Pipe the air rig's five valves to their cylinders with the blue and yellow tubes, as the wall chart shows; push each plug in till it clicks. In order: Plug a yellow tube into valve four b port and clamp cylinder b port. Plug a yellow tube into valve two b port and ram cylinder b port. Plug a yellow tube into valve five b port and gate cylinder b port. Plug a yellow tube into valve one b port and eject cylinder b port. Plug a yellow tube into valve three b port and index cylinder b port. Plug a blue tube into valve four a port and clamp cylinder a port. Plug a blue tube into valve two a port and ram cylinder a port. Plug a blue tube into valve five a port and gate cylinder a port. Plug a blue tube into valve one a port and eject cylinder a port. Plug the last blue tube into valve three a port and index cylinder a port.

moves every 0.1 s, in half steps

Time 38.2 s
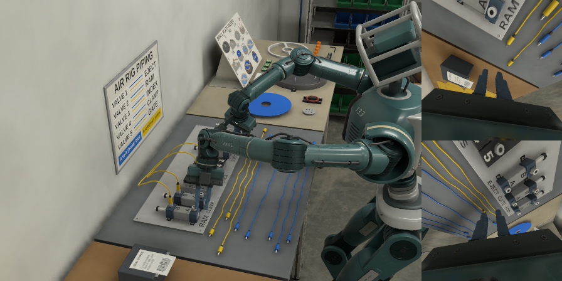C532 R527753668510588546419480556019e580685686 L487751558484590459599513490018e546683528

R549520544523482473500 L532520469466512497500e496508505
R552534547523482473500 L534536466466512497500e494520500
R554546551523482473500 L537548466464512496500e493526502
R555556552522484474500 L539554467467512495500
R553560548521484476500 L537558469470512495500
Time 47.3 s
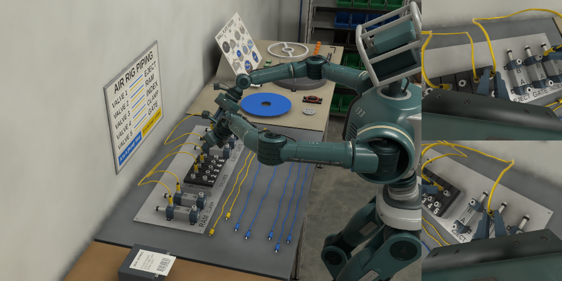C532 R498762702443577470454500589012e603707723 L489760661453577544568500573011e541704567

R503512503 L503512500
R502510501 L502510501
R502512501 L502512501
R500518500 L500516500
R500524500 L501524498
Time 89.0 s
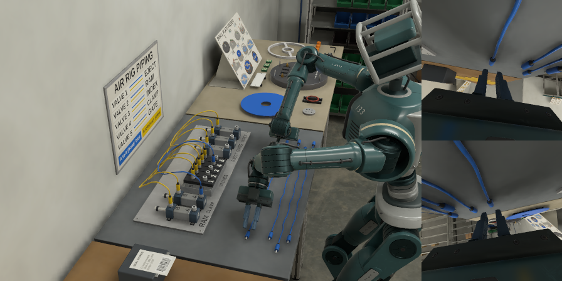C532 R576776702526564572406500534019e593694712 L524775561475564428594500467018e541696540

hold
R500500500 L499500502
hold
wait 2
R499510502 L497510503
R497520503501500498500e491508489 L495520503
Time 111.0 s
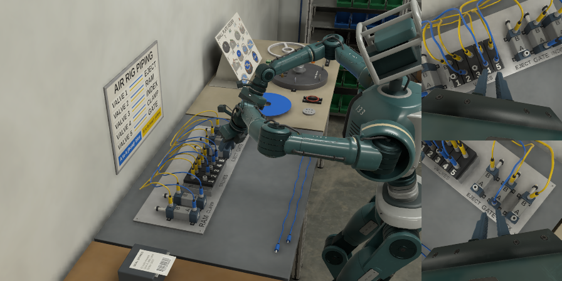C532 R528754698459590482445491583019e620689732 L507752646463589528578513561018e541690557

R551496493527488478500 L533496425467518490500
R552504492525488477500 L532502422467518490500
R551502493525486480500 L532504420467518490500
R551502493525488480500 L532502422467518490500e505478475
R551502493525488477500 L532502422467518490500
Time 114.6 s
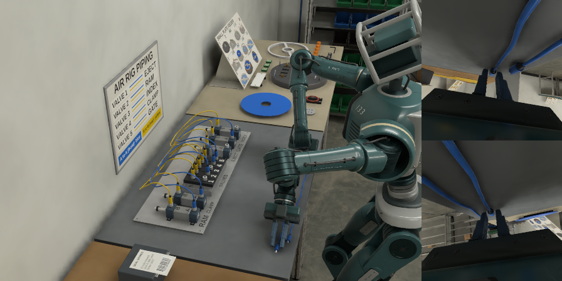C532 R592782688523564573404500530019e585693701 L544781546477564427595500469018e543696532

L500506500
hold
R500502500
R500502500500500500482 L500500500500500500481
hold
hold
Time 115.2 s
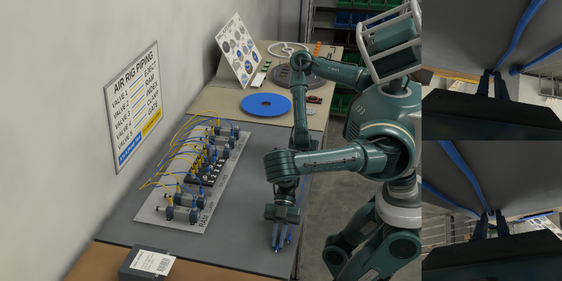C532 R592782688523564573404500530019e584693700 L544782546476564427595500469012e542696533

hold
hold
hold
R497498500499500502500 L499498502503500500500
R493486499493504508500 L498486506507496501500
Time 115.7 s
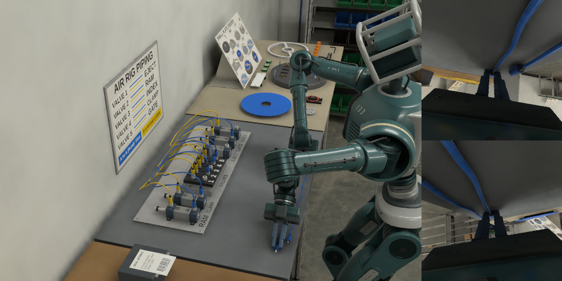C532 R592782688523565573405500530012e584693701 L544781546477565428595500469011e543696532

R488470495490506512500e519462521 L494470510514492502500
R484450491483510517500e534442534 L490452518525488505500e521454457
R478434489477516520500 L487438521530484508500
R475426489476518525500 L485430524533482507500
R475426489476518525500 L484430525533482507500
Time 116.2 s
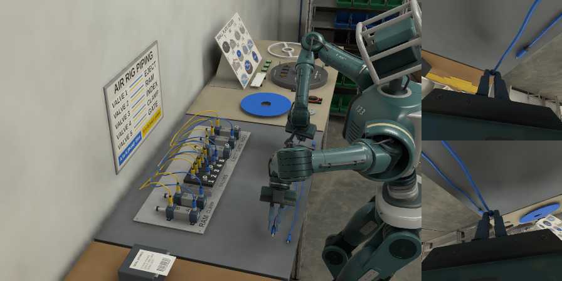C532 R587767686517580557410489543012e595680710 L541766552482580443598511483011e549685519

R474426488475516526500 L484430525533484507500
R471428488475516526500 L482430527533484507500
R466434494475518526500 L475436529533482507500
R457442500475518523500e562478535 L466444531533482507500
R447452510475516523500 L454456535534482506500
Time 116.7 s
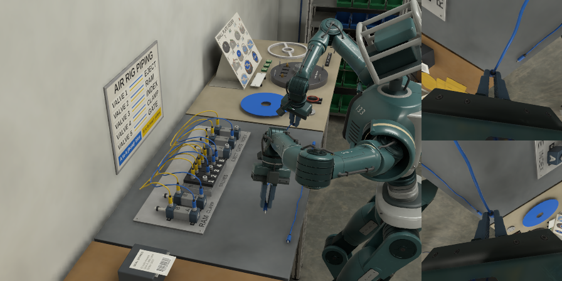C532 R577749684504593535422481560012e613671722 L535749559483593468598519504011e559680506

R437462515476516525500 L446464538536482507500
R428472523475518526500 L437474543535482509500e505498494
R421478527475518526500 L428480547535482509500e497498503
R417482532475516526500 L426484547535482509500e493502508
R417482532475516526500 L424484546535482509500e491508508
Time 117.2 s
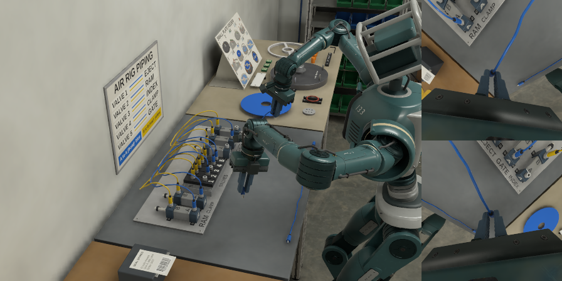C532 R557743691485598514437480575012e622674729 L517743571480598496594520526011e560680505

R417480532475516526500 L424484546535484509500e488508511
R417482532475516526500 L424484546535484509500e487508512
R415482532477518527500 L423484547535482509500e485510514
R416482531477518527500 L423482547535482509500e485512514
R415478532474518528500 L421482546535482509500e483510520
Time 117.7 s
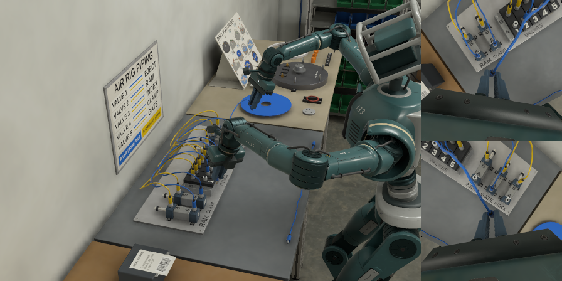C532 R535738700463593497455485588012e624679731 L497738584472593523587515546011e556683509

R416480533474518528500 L421482546535482509500
R417480532475516526500 L423482547535484509500
R418480525476516525500 L427482551535484509500
R421484500476510525500e475514492 L440488567533480507500
R430492471479504521500 L461496585529478506500
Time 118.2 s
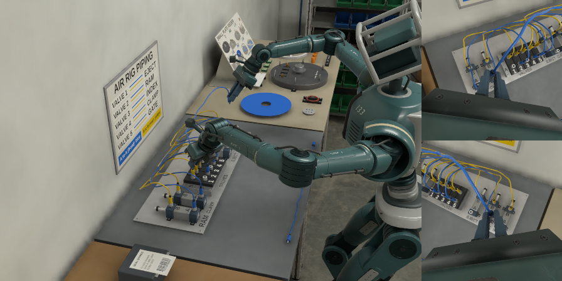C532 R514733705443580483468497595012e619685731 L479734599461581544577503563011e550686516

R454506434485492514500 L495506598519482506500e477494549
R477518404493484508500 L525516603510484503500e479482556
R495530393497480503500 L543530600503486503500e479482561
R505544399500480500500 L545542586502488501500e482490558
R512568431500486500500 L535560554
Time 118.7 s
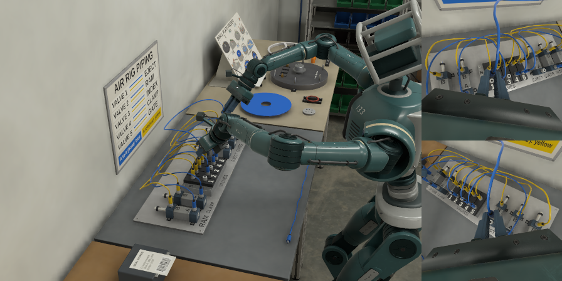C532 R510741681442577472456500590012e610687726 L486741623453577544569500573011e545684531

R517586462500492500500 L525574524500498500500
R516586485 L515576505
R510572495e493524499 L507564501
R503554500e494514498 L504550498
R502538501 L501536498
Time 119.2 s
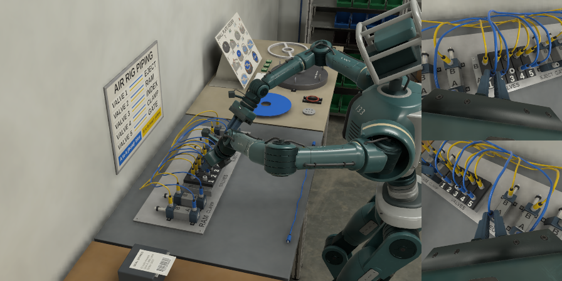C532 R512759678443576470454500589012e608694726 L489757624453577544568500573011e543691534

R502520501 L500520500
hold
R500500500 L500500500
hold
hold
hold
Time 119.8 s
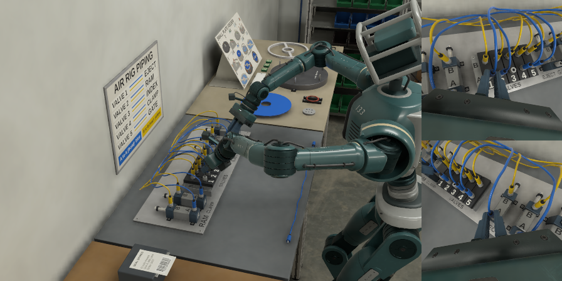C532 R512761678443577470454500589012e608695726 L489759624453577544568500573011e542692535

R500506500 L500504497
R500512500 L501508496502500501500
R500514500 L500510497
R500510500 L500510500e499498504
R502512501 L500512500
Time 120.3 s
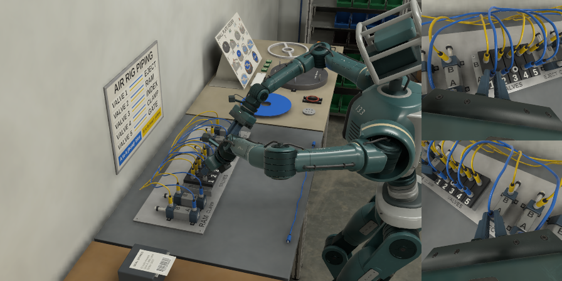C532 R512763678443576470454500589012e607696726 L489761624453576544568500573011e542693534

R502518501 L500516500
R500524500 L501524498
R501532498500500500500 L503532500
R501536498 L504536498
R501540498 L504540498
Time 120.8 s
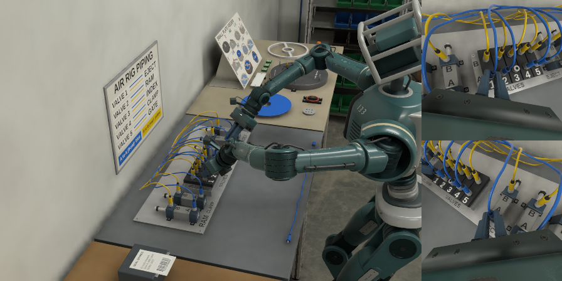C532 R513766678441575470454499589012e607698726 L489764624451574545568501573011e542695535

R501538498 L504540498
R503536500 L504536498
R503538500
R503536500
R503528500 L504528498
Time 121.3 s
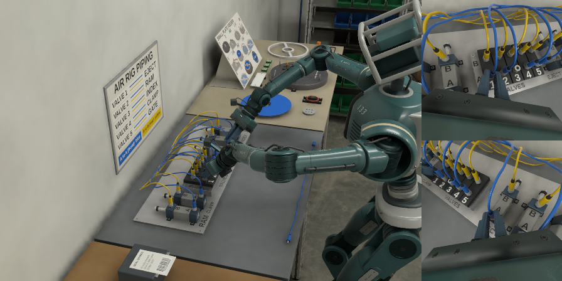C532 R512767678440574470454499589012e607699726 L489764624450574546568500573011e542696534

R503520500 L501518498
R503518500
hold
hold
R501510498502500494510 L501510498498500496510
R501506498501500496507 L501504498498500496507
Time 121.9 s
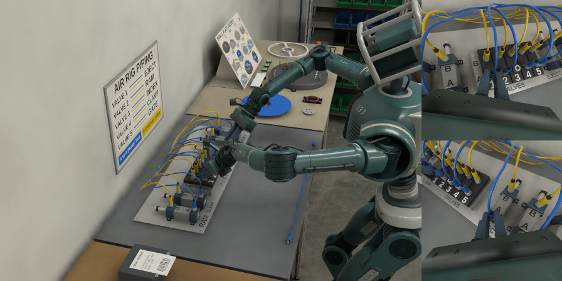C532 R512767678441575470454499589012e607698726 L489765624452575545568500573013e542696534

R501504498
R500492500501498498500 L500492500497500500500
R507480504505498494500 L507480495491502498500
R515466507511496491500e503468500 L513466488485506495500
R528452511516492487500e511454502 L520452480480512493500
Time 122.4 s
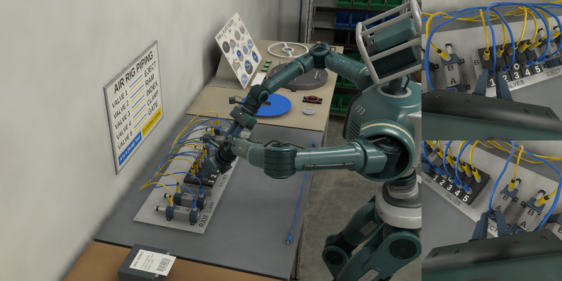C532 R514764679445579472452498588019e607695726 L490761623455579542570502572018e542692535

R538446514520490483500 L529446472474516494500e512446492
R548458515524488478500 L537456466471518491500e512450495
R552472516527488478500 L541470461468518491500
R556488514525488480500 L544488458467518490500
R559496514524488478500 L545496457468518491500
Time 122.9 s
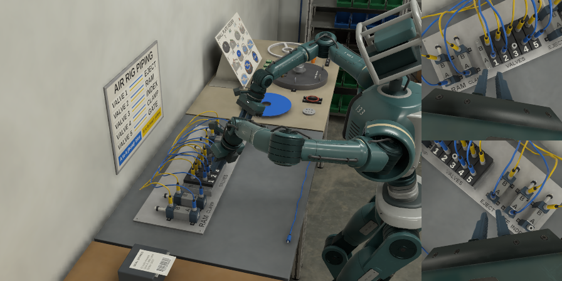C532 R526754682462591485442489581019e611684726 L500751614466591525581515557018e545681532

R562502514524488478500 L546502455468516491500
R561504512525488480500 L546502455468516491500
R561502512525488480500 L545500457468518491500e506480502
R561502512525488477500 L543500456468518491500e506476505
R562500514525488477500 L546500455467518490500
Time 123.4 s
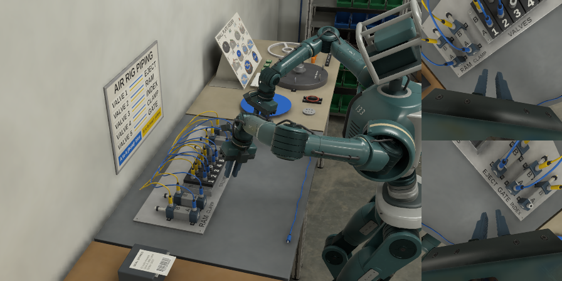C532 R543754686481598503431485571019e612679725 L512751602475597502590522538018e547676532

R561500512525490480500 L546500455468516491500
R561500512525490480500e498476487 L546498455468516491500
R559500514525488480500e496474486 L543498456468518491500
R561498515524488478500 L543498456467518490500
R559498514524488478500 L543496456468518491500
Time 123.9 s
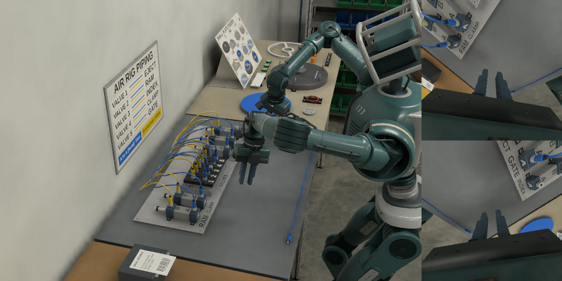C532 R559754689498597525421484559019e612673723 L524751589481595477596523516018e548671533

R561498512525488480500e492496491 L543498456468516491500
R561498512527488478500e491506495 L545498454468518491500e504484514
R562502514525490477500 L546500455468518491500e503484518
R562506514524488478500 L547506454469516490500e500490518
R566516515525488480500 L550518451469516490500
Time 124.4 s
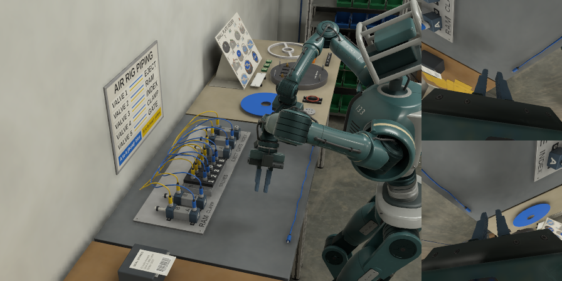C532 R575754692513588546412488547019e609672720 L535751577482587453598518495018e549668537

R571528516525488480500 L553528448468518491500
R576540515525490480500 L557540443468518491500
R579550515524490478500 L558550442468516491500
R575552514523490480500 L557556446471516491500
R568552513520490483500 L552554452472514492500e472562529
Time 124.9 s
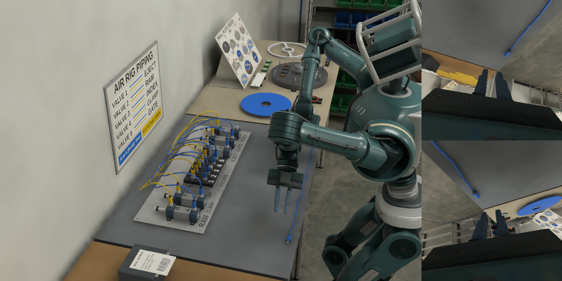C532 R595764696522572566407496535019e601678716 L550762562479572434597506476018e545674544

R552550510516492487500 L540552463480510493500e476568522
R534548506511496491500 L528550474488506495500
R517542504505498497500 L515542486494504498500
R509532502501498498500 L507532495
R503518500 L503518500
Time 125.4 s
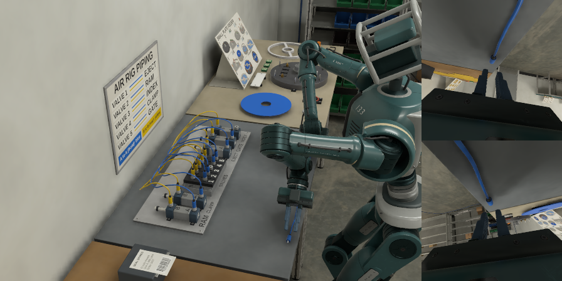C532 R604776698523564573405500531019e594689713 L556774556477565427595500470018e541687549

L500508500500500500500
hold
hold
hold
R497510500 L494510500
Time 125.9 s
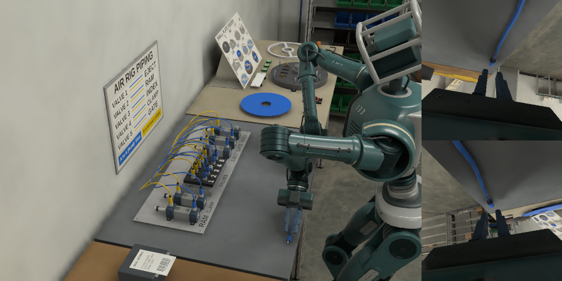C532 R603777698523564573405500531019e593689712 L556775556477565427595500470018e541688550

R494520500 L492520501500502500500
R496524502 L494526500
R497522500e499524502 L497524500e497532500
R500518500e502526507 L499520502e498532490
R500514500e505524510 L500514500e499528489
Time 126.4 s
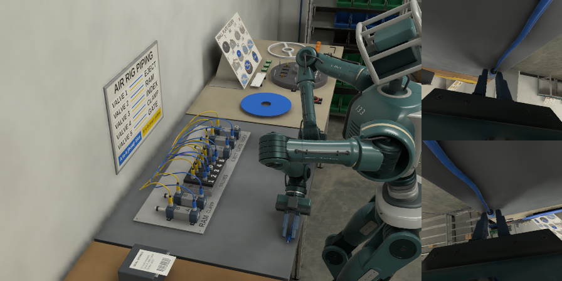C532 R603782698524564573405500531019e593695713 L555781557477564427595500469018e540694550

hold
hold
hold
R500504500500500500482 L500502500500500500482
hold
hold
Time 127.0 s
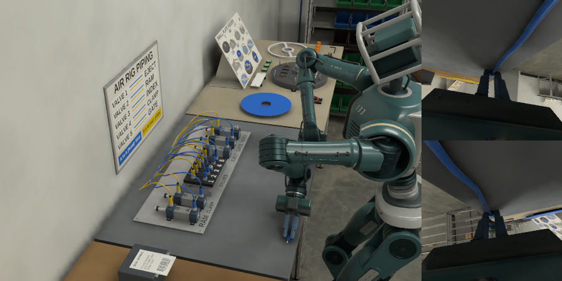C532 R603782698524564573405500531012e593696713 L555782557476564427595500469012e540695549

hold
R496500502497500503500 L500498500
R492488501493502508500 L497486503507496501500
R488472495490506512500 L494470510516492503500
R484450491483512517500 L490452518525488505500
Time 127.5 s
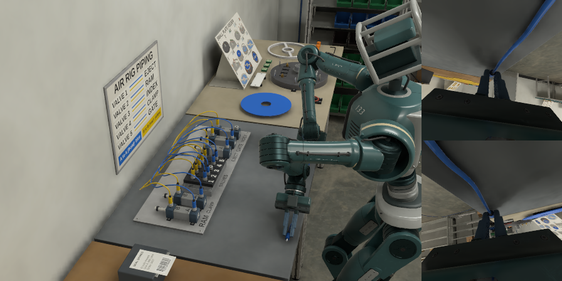C532 R602780697522568570406497533012e596693716 L554779557478568430596503472011e540692546

R479436490479516521500 L487438521529484506500
R475428489476516525500 L485430524532482506500
R475426486476516525500 L485430524533482507500
R474426488476516525500 L485430524533484507500
R471428491476518525500 L482430527533484507500
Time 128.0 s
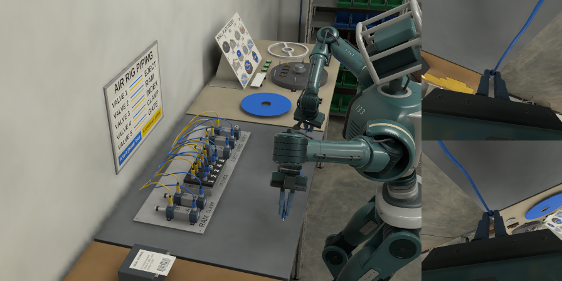C532 R595761694514585551413486548012e615679727 L551761564482585450598514489011e548679526

R466434497476518525500 L475438532533482507500
R458442503476516525500 L466444534533482507500
R447452513476516525500e566498522 L456454539533482507500e526488464
R439460522475516526500e557504520 L445462545535482509500e520494477
R429470531475516526500 L435472552535484509500e508500488
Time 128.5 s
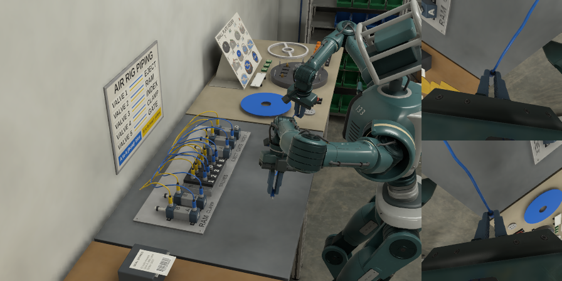C532 R583747696500595530426479564012e633677733 L541747573482595475597521510011e556675514

R419478539475518526500 L426480555535484509500
R414484542476518525500 L422484557533482507500
R413484544476516525500 L421484556533482507500
R413482544475516526500 L419484557535484509500
R414482545477516527500e505512504 L419484557535484509500e490510512
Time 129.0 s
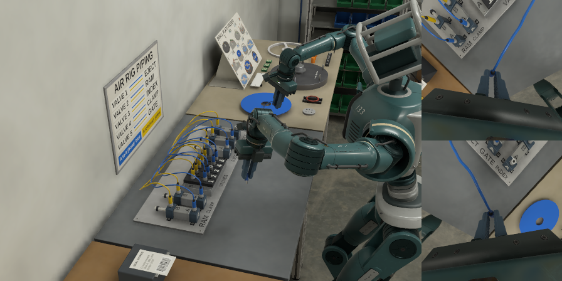C532 R561742707481598509442481579012e638682736 L521741588478598503593520531011e554677515

R413482546477516527500e497508500 L418484559535482509500e487508515
R411480545477518527500e490508499 L419484557535482509500e486512517
R410480544475518526500e483510498 L419482557535484509500e484514518
R413482544475516526500e479510497 L419482557535484509500e483516523
R411480545477516527500 L418482559535482509500e482520524
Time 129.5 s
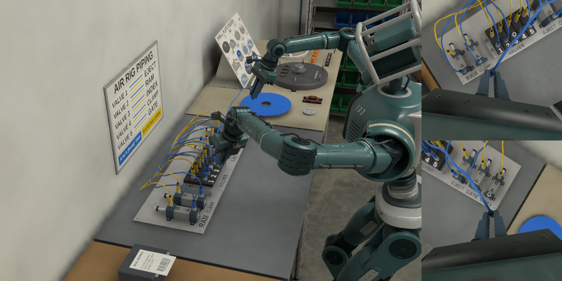C532 R538737720458591493460488591012e635685736 L500736604470591529585512551011e550680521

R414480542478518526500 L421482559535482509500e481520528
R419484533476514525500 L429486568535482509500e479514540
R428490517478506523500 L444492581530480508500
R454502489483496517500 L479504595522480505500
R481516460491484511500 L513516601512482505500
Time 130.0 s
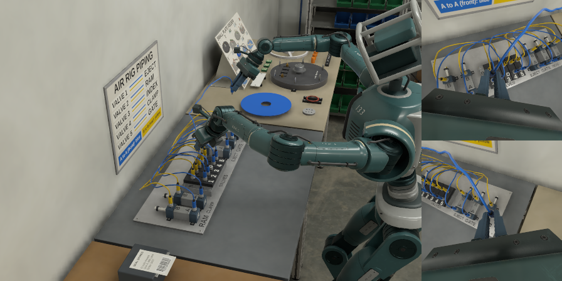C532 R519733726440578481469499595012e627689735 L484733624458578546575501567011e544684533

R506534444496478505500 L537532595505484504500
R518550442500478500500 L546546584502488501500e489496572
R521572457500484500500 L538564554500492500500
R521586476500492500500 L523574522
R516586490e505524504 L513574503
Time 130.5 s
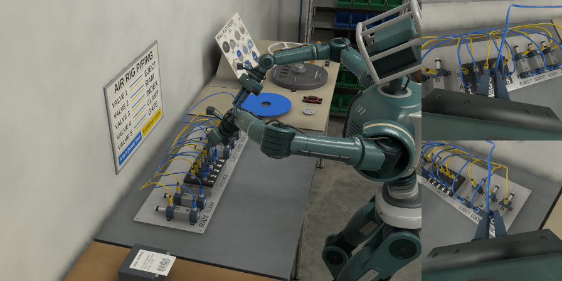C532 R522749715442576471455500589012e628696736 L493747641453577543568501573011e541686547

R510570495 L507562498
R505552497 L504550498
R503536500 L502536501
R502520501 L500518500
L500506500
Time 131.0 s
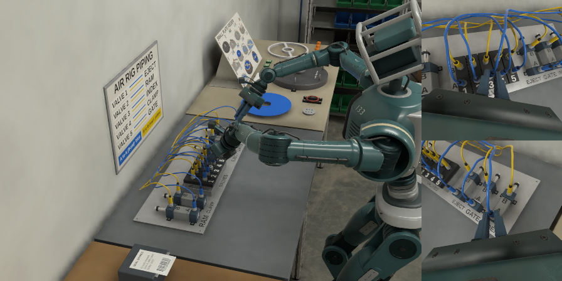C532 R524761714443576471455500589012e628699736 L494758641453577543568500573011e540692549

hold
R500500500 L500500500
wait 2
R500506497 L500506500503500500500
R500510497 L500512500
R500512497 L500514500
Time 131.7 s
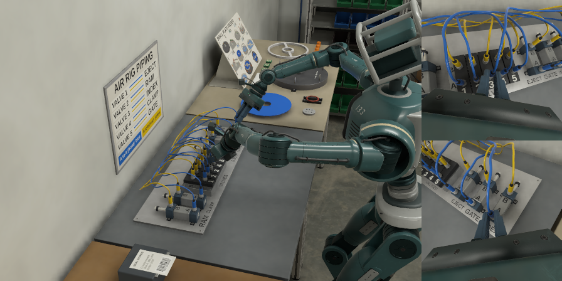C532 R524763714443577471455500589012e627700736 L494760641453576544568499573011e540693548

R500510500 L500510500
R500512500 L502512501
R500516500 L500516500e499502507
R500522500 L502522501
R501532498 L503532500500500500500
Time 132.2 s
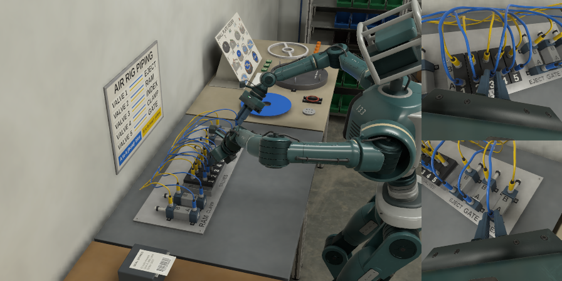C532 R524765714442576471455499589012e627701736 L494763641452576545568500574011e540694549

R503536500 L503536500
R503540500 L503540500
R503538500 L503538500
R503536500 L503538500
R503538500
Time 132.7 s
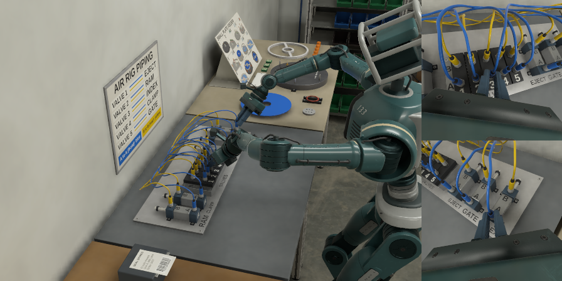C532 R524767714440574471455499589012e627703736 L494764641450573546568500573011e540697549

R503536500 L503536500
R503528500 L503528500
R503520500 L503520500
R503518500 L503518500
hold
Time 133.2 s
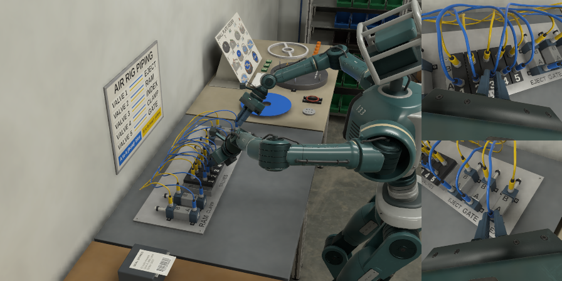C532 R524767714441575471455499589012e627703736 L494764641451574545568500573011e540696548

hold
R502510501500500494510 L503510500495500496510
R502506501500500494507 L501504498495500496507
R497498500
R500490500 L501492498
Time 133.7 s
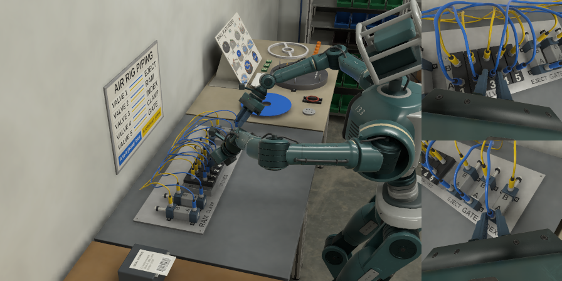C532 R524767714442576470455500589019e627703736 L494765641452576544568500574018e540696549

R509478502e509482502 L507478495e498496499
R518460507 L513460488e505468478
R535438511 L526440472e510452464
R554428517500500500526 L541428459500500500526e516450445
R574434521 L556432447e520460430
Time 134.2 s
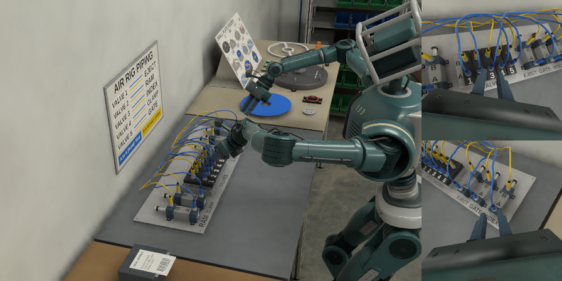C532 R533753717442576471455500589028e636697738 L501751634452576544568500573028e542688541

R588448520 L565446437e525466424
R589462519 L563462436e528474424
R584472516 L560472439e529482430
R571480516 L551480449e525492443
R558482513 L541482459e523492454
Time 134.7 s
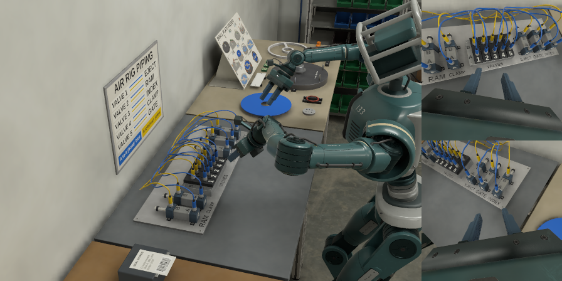C532 R554744721442576471455500589045e659699739 L516742618452576544568500573044e548682523

R540488508 L529488469
R527492505500498500500 L520492480501500498500
L509498489
L503500497
R500500500
